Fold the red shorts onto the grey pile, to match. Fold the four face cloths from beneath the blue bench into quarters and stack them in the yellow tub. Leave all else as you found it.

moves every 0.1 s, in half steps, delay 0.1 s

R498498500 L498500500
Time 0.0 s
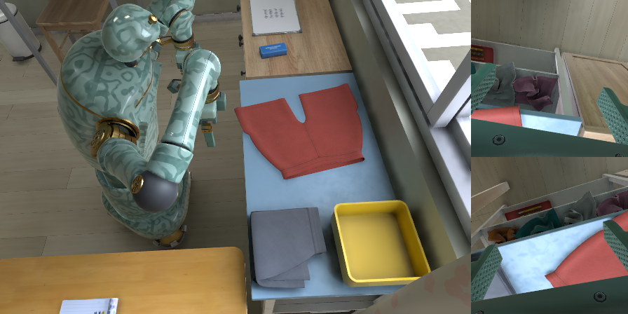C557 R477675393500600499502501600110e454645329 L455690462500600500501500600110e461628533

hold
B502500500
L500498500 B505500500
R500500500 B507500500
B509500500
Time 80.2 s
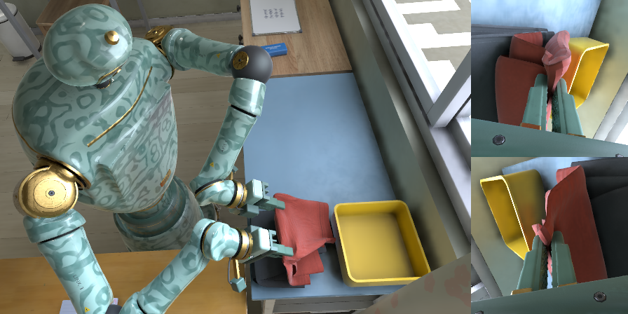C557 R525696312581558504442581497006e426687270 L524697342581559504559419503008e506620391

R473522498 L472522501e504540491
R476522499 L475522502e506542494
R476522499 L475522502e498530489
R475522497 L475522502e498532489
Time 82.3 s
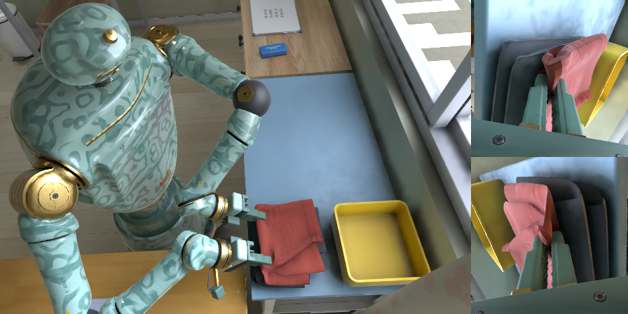C557 R514710311581558504442581497006e411691268 L512711341581558503558419503008e506641387

R503502498
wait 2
R501500497500500500520 L501502502502500499519
L499500503
R499498498 L497498502501498502500
R493506500 L494500502
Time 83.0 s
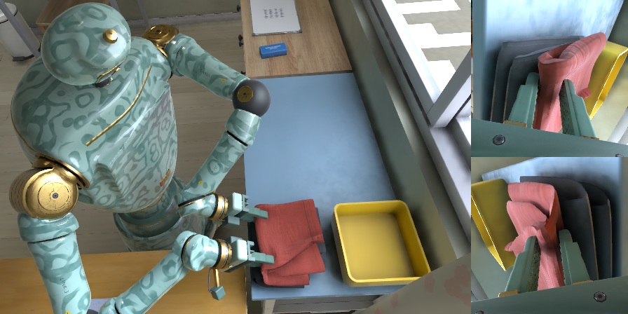C557 R514709310582558505442582497025e411691268 L512711341582557504557418503027e505641387

R486504500 L488500500
R478504500 L481500500
R477506501 L480498498
R478506500 L480500498
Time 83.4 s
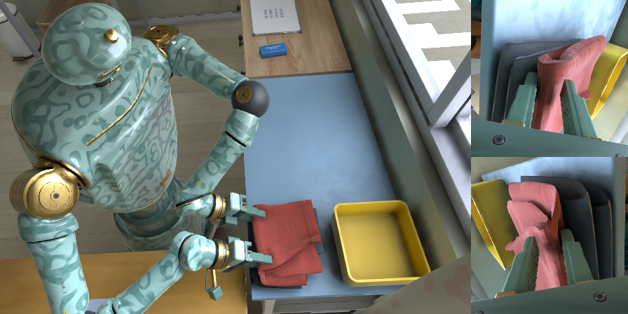C557 R512709310582557504443582497025e409691267 L510711341581558504558419503026e504640385

R478506500 L480500498e492504491
R477506501 L478500500e493510493
R472504501 L474498500500500500500e494514494
R467504500 L468498499e487508487
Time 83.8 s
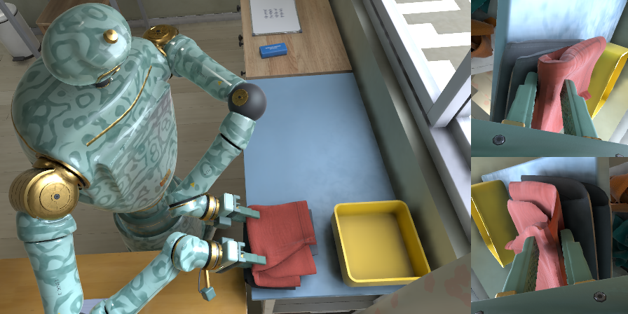C557 R508709310582557504443582497025e405690266 L506711341581558504558419503026e503641383

R464502499 L466498498e485498484
R464498499 L468492499
R477478501499500510500 L478474500500500507500
R488456500499500517500 L490454499499500517500
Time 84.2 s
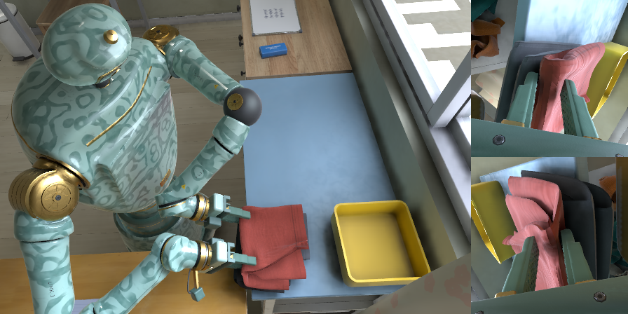C557 R501709310582558504442582497026e400688264 L499710341581558504558419503027e500641380

R497440502500500522500 L498444501500500522500
R498444504500500522500 L498446501498500520500
R498462504 L498464501
R498486501500500504500 L498486501500500504500
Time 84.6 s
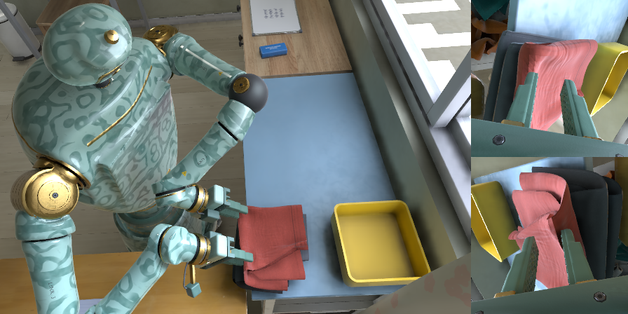C557 R500699310573568504432573496026e408683261 L498700341573568503568427503027e504633385

Le501504502
hold
hold
hold
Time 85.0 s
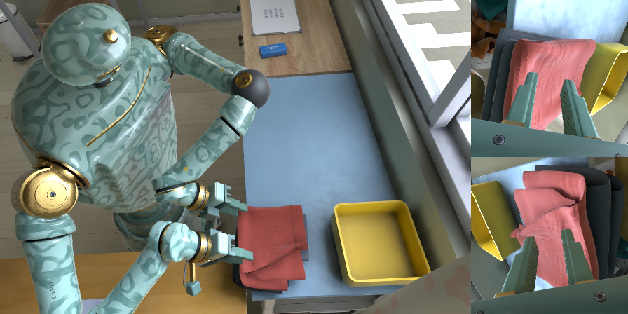C557 R500698310572569504431572496026e410682261 L498698341571570504570428503027e505633386

hold
R484512501499500498474 L488512500501500497474
R468526499501500497500 L476526499500500496500
R458534498501500494500e441510500 L470534498500500496500
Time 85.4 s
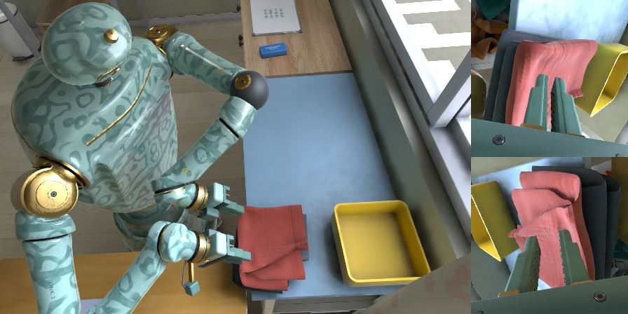C557 R498699310572569504431572496006e409682261 L497700341572569504569428503000e504633386

R461534499 L471534499500500496500
R462536500500500496500 L472534501500500496500e477524475
R466536498500500496500 L474532500500500496500e476524477
R474534500 L481534500e483526485
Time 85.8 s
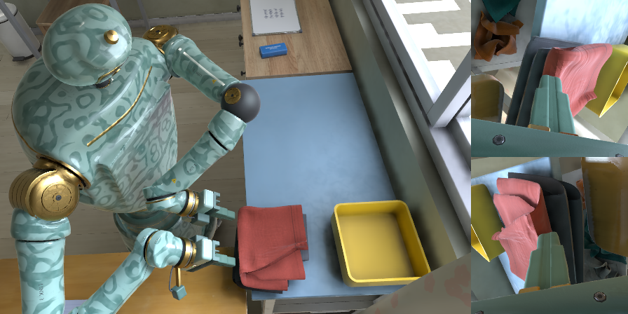C557 R490707309575567504434575497000e397683260 L491707340575566504566425503000e499637380

R487532501 L493534500e490528492
R497534502 L500534500e499532498
R498532501 L500532500e503542505
R497532499 L498532501e505550508
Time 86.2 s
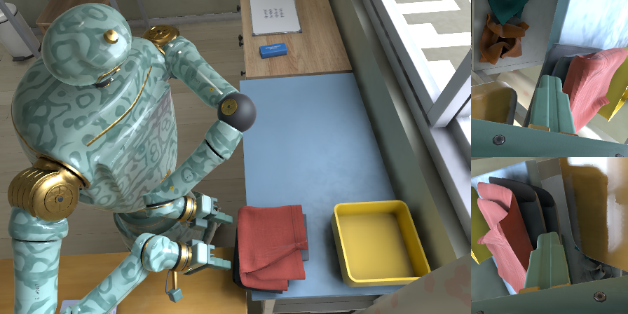C557 R488714309575566504434575497000e391684261 L489715340575566504566425503000e497642378

R498530501 L500530500e503544508
R503522501 L507520500e504526507
R512506500 L513506501e508512509
R514498500 L514498500
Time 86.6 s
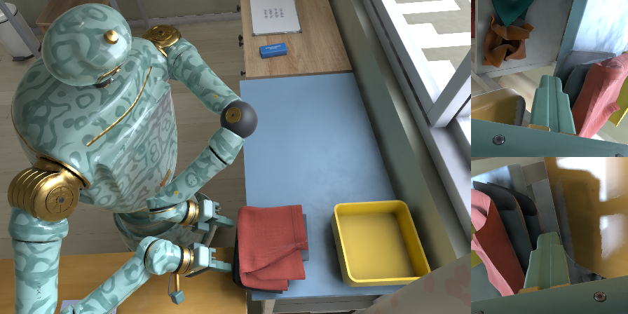C557 R488719309575566504434575497000e390686263 L490720340575566504566425503000e497650379

R515498502 L514498500
R517500501 L514500500
R517500501 L513500501
R518500498 L512498500
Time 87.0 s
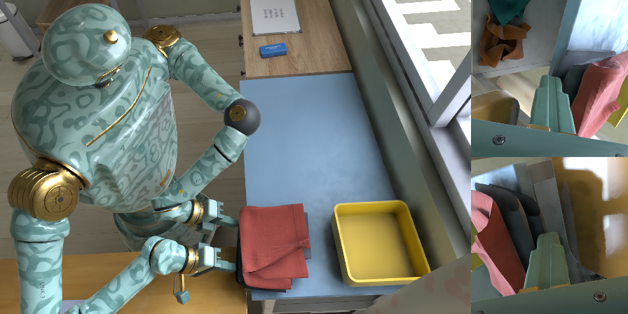C557 R491719309575566504434575497000e392687263 L493720340575566504566425503000e499651381

R517500501 L512498500
R517500501 L512500500
R517500501 L512500500
R519500500 L512500500
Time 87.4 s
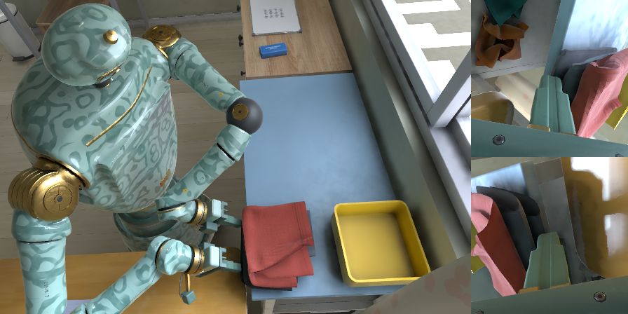C557 R495719309575566504434575497000e395688264 L496720340575566504566425503000e501652383

R517500501 L514498500
R517500501 L514500500
R519502500 L512498500
R519502500 L512500500
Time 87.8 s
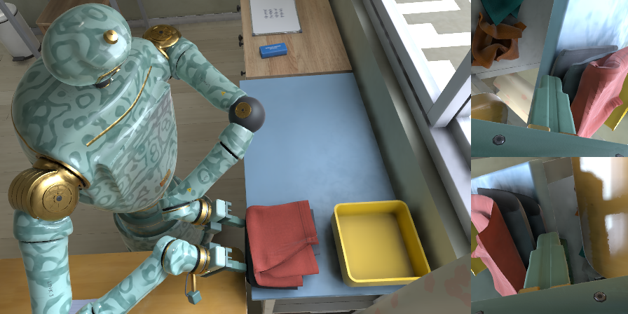C557 R498718309575566504434575497000e398689265 L498720340575566504566425503000e502652384

R517502501 L512500500
R517502501 L514500500
R517502501 L512498500
R512502500 L507498500
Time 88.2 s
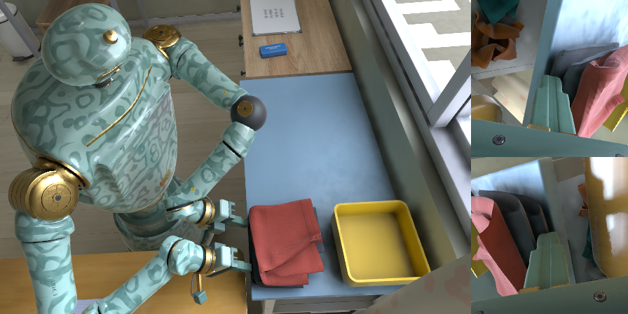C557 R502718309575566504434575497000e401690266 L501720340575566504566425503000e503653386

L503500501
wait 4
L503500501
hold
hold
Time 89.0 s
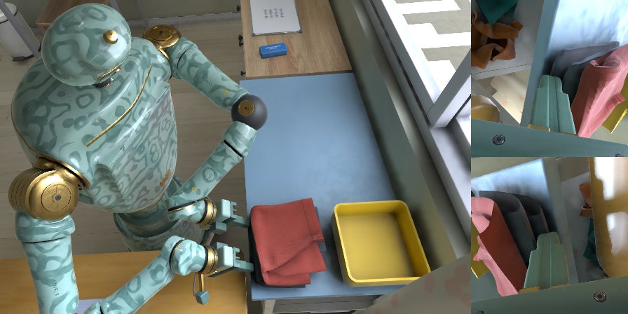C557 R502718309575566504434575497000e402691266 L502720340575566504566425503000e504653386

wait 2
R490502499 L488498500
R477500501 L477498501
R469496500 L468496502e485496484
R469490500 L469490500e487494487
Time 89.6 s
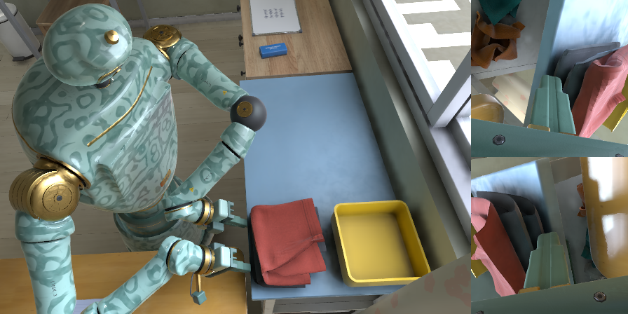C557 R500719309575566504434575497000e401690265 L499720340575566504566425503000e503652385

R479470501500500507500 L479470501500500507500
R491448501500500514500 L488448500500500514500
R498434501499500517500 L494438502500500519500
R498434501497500518500 L497438502500500519500
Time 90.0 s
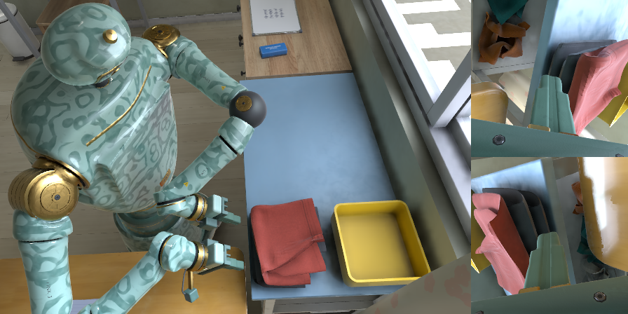C557 R496711309571570504430571497000e400687263 L495712340571571503571429503000e503648384

R503442501499500517500 L503444501499500517500e524472527
R512450500499500517500 L510452501498500515500e523482528
R517456501499500517500 L514456500500500514500e524486530
R514458500499500517500 L514460500500500514500
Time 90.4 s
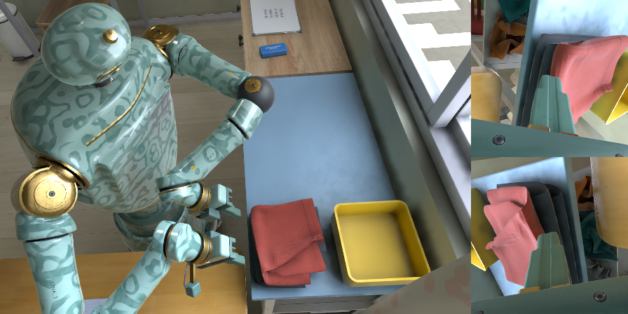C557 R497700309562579503421562496000e412681261 L496701340561579503579439504000e508641390

R507472500 L507474500499500510500
R503488501 L503490501
hold
R500500500500500500500
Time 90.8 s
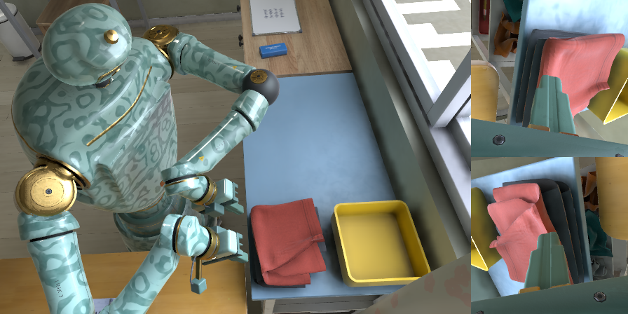C557 R499696309557582503418557496000e420677260 L497697340556582502582443504000e511639394

B500501501
B497505506
R498498501 B493513516
B487522528
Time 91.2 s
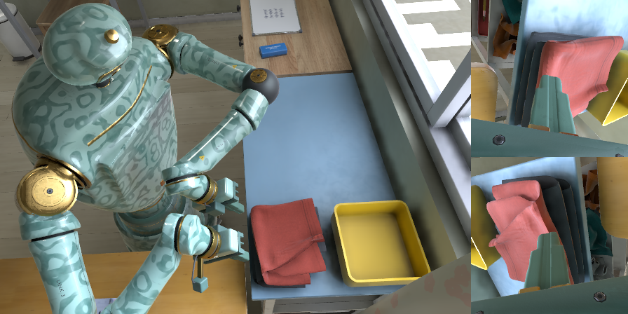C557 R500696311557582504418557495000e421677261 L498697342557582503582443505000e511639395

L499498505500500500500 B481531539
B476538548
B473544555
B471547560
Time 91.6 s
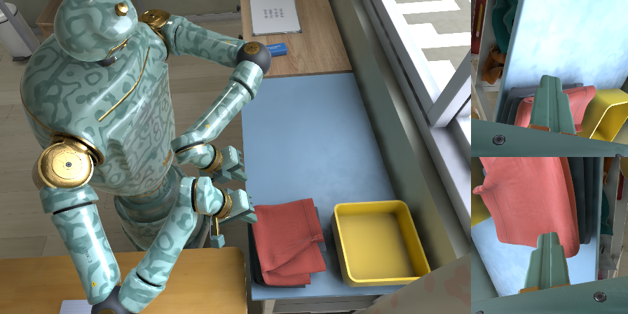C557 R506696339556582510419557485000e432677277 L500697370556582510581443514000e507639420

B470548562
B470547561
B472545557
B475541552
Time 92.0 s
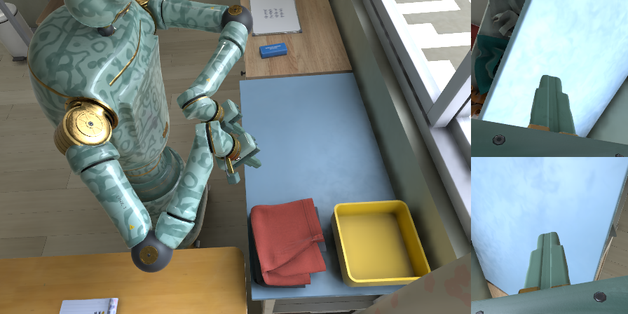C557 R509696381553582520423557471000e447677307 L498697411553582520577443529000e496639461

B479535544
B483528535
B489519523
B495509511
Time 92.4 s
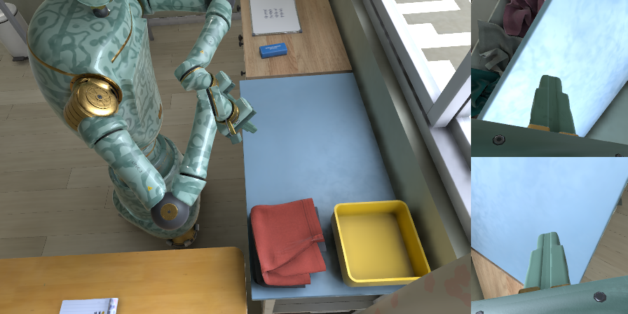C557 R506696410550582526427557462000e454677331 L492697438551582526573443538000e483639490

hold
hold
hold
hold
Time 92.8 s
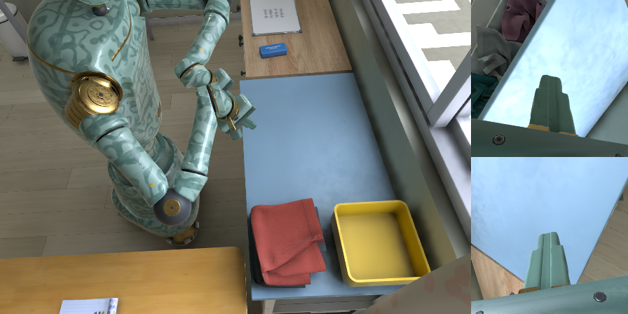C557 R506696412550582526427557462000e455677335 L492697440550582526573443538000e481639494

hold
hold
R494502499496496501540 L497500508504512503540
R488502498490490499540 L496502517509526505540
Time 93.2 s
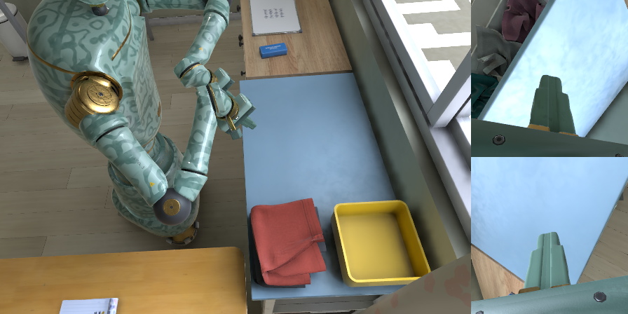C557 R506696412550582526427557461000e455677335 L492697440550582526573443538000e481639494

R485504496488488500540 L497504521511532507540
R485504496488488502540 L496504519511532507540
R487504496488488502540 L494504519511530507540
R487504496486488500523 L495504521511530507515e500528534
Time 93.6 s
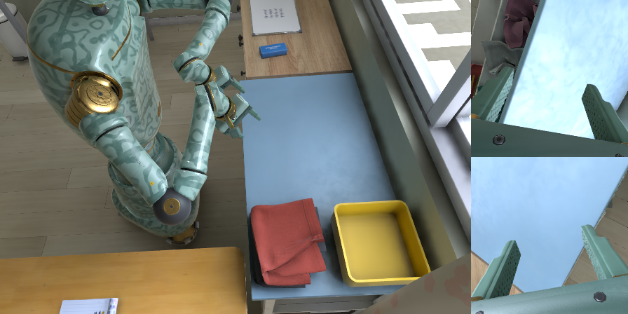C557 R503697411548585524431553451079e455676334 L491698444551583521582445516086e482642500

R486506498486488500500 L497502521511530507500e498532534
R486506498488488502500 L496504519511532507500
R485504496488488502500 L496504519511532507500
R485504496488488502500 L495504521511530507500
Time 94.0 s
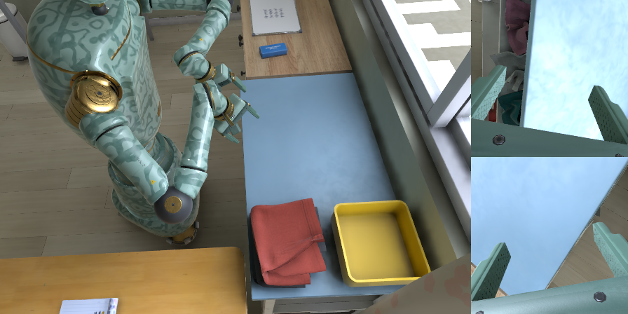C557 R500698411546587520435547440090e456675335 L490699448551584516586449492090e481648507

R485504496488490500500 L495504521511530507500
R487504496488490500500 L495504521511532507500
R485504496488488502500 L494504519511532507500e496506531
R487504496488488502500 L496504519511530505500
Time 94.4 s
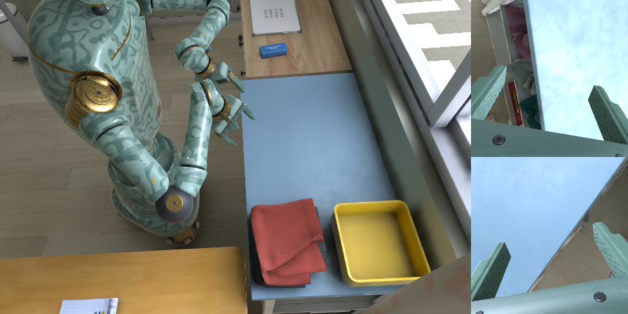C557 R498699410544588515440542431090e457674335 L489700452550586512584455469090e480654514

R487504496488488502500 L496502519511530507500
R485504496488488500500 L495504521511530507500
R486504498488488500500 L495504521511532507500
R485504496486488502500 L493504521511532507500
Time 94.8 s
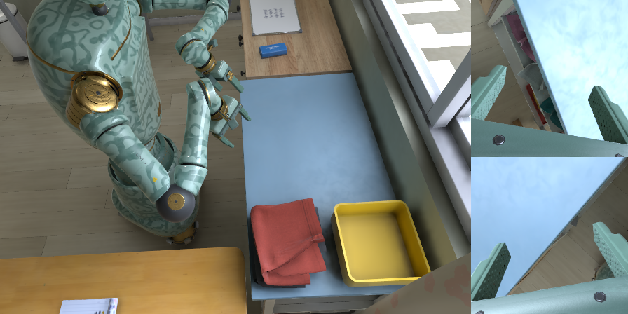C557 R495700409543590511447535423090e458673335 L488701456548587508577463448090e479656521

R487504496488488502500 L494504519511530507500
R487504496488490500500 L494504519511530507500e486526528
R485504496488490500500 L495504521511532507500e484528528
R485504496488488502500 L495504521511532507500e484524528
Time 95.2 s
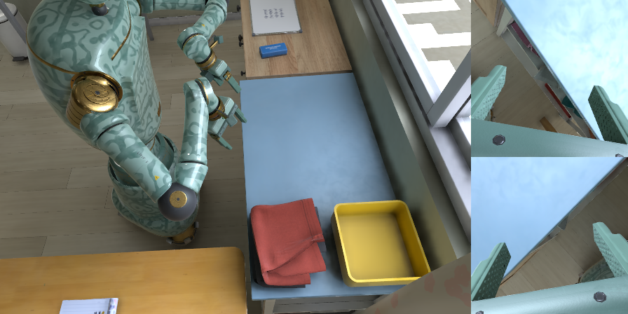C557 R492702408542591507453528416090e459672336 L487701460545589504564471429090e476661527

R487504496488488502500 L495504521511530507500e485520526
R487508496488488500500 L494508519511530505500
R488524500486480500500 L494524515512530502500
R490542501486472498500 L493542509514532500500
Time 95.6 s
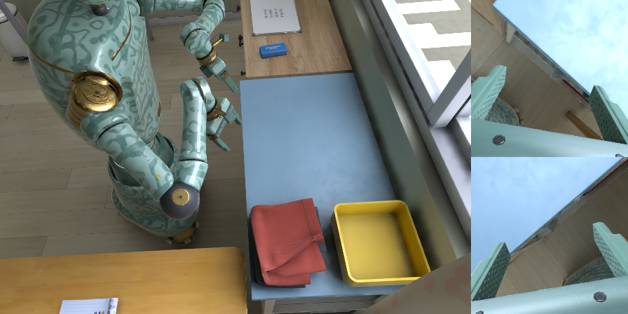C557 R490703407541591502461520410090e460671336 L486703465541591502548480414090e473666533

R490554501486470498500 L493552507516532498500
R490554501486470498500 L493554507516530498500
R490552503486468498500e470538504 L495552507514530498500e465554507
R491552505486468498500 L495552505514532498500
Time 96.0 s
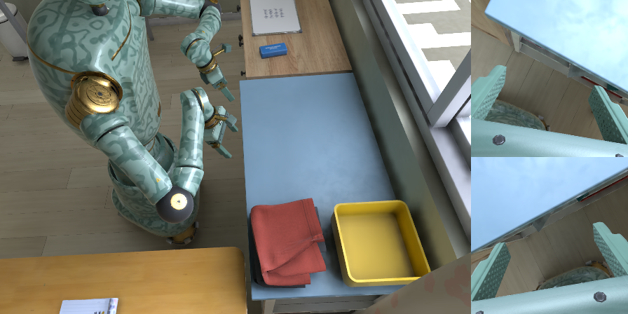C557 R488714408542591502482510402090e456678337 L485714466542591503527490404090e467676535

R490554503486468498500 L495554505514532498500
R490556503487470496500 L495556505514528496500
R494566501492482489500 L498564502509518489500e459546507
R496576501498494484500 L502576500504506481500e452552504
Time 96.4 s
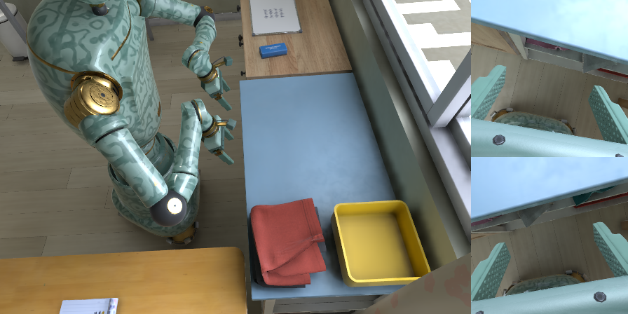C557 R487726409544590502504501400090e450685337 L484726467544590503506500400090e460685537

R498582500499498480500 L502582498501500480500
R500584500501500478500 L501582496499500478500
R500584502501500478500 L501582496499500478500
R500582502501500478500 L501584496499500478500
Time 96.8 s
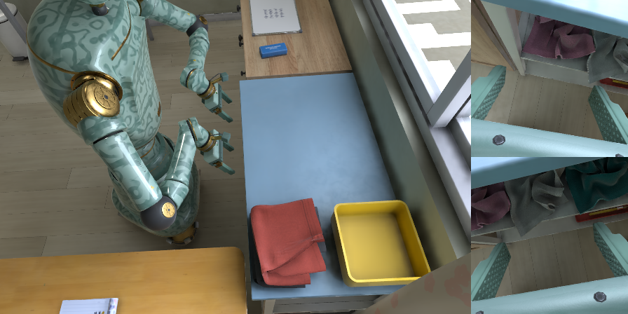C557 R487743409556583502505500400090e443691337 L484743467556582503504500400090e452694537

R500582502503500477500 L501584496499500480500
R504580499503500477500 L503580496499500480500
R516564500503500477500 L516564496501500476500
R528548500503500475500 L528548494501500474500
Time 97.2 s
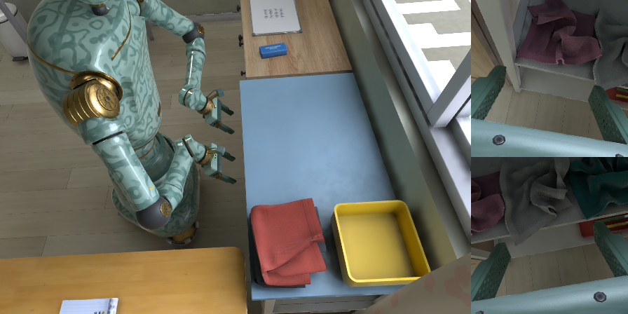C557 R488760409568573503505500400090e437696340 L485760466568573503504500400090e448699534

R534540502503500473500 L535540493499498474500
R536538501501500474500 L536538495499498476500
R536536501503500473500 L536540495501500476500e503512461
R533534502503500475500 L534536496501500476500e501512460
